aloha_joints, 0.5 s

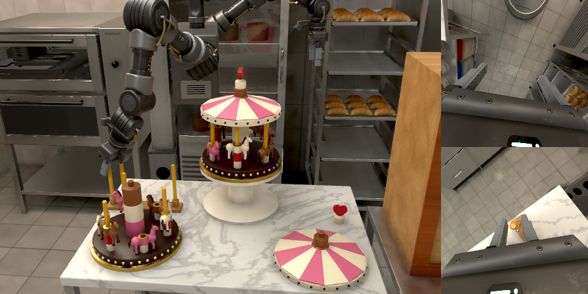R joints 28 132 -130 119 -27 9 91, -226 -541 138, -43 26 -86, 51 86 0, 30. L joints 131 -10 -115 70 -75 48 168, 527 -25 362, 0 0 -100, 0 100 0, 110. Torso joints 826. Base. Camera 137 -1786 755, 0 92 -40, 100 -1 -2
[2.279, -0.174, -2.004, 1.224, -1.301, 0.842, 2.927, 1.00, 0.492, 2.307, -2.273, 2.081, -0.469, 0.154, 1.588, 0.27, 0.826, 0.000, 0.000, 0.000]

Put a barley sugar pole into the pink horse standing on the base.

[2.279, -0.174, -2.004, 1.224, -1.301, 0.842, 2.927, 1.00, 0.492, 2.306, -2.274, 2.083, -0.468, 0.150, 1.587, 0.09, 0.826, 0.000, 0.000, 0.000]
